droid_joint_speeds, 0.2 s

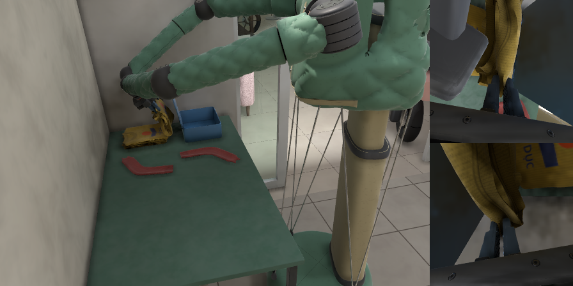R joints 87 32 -123 66 94 -92 -73, 854 -406 196, -41 -42 -81, 84 17 -52, 7. L joints 74 0 -98 56 116 -67 -28, 812 -268 196, -37 -43 -82, -86 -18 48, 8. Torso joints 912. Base. Camera 303 1301 923, 12 -86 -50, -99 -10 -7

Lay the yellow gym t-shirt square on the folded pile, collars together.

[-0.07, -0.03, 0.01, -0.06, -0.02, 0.03, -0.01, 0.96, -0.05, 0.00, -0.01, 0.00, -0.09, 0.12, -0.01, 0.96, 0.000, 0.000, 0.000, 0.00]
